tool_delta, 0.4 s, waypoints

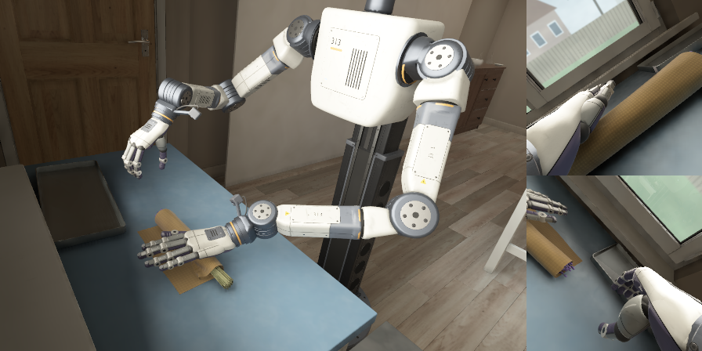R -264 456 859, 1 100 0, -61 1 -79, 62, tips 15 8 124, 21 85 125, 4 85 125, -13 86 121, -28 88 109. L -128 564 607, -50 86 -14, 76 51 41, 30, tips 56 -103 75, 27 -144 97, 4 -153 102, -17 -142 102, -39 -123 85. Base. Camera 556, 5 45 89, 99 -11 0

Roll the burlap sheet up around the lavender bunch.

R500500499500500500499t500501500i500500500m500499500r500499500l500500500 L531576461500500500501t500499500i500500500m500499500r500497496l500500500 B500501500
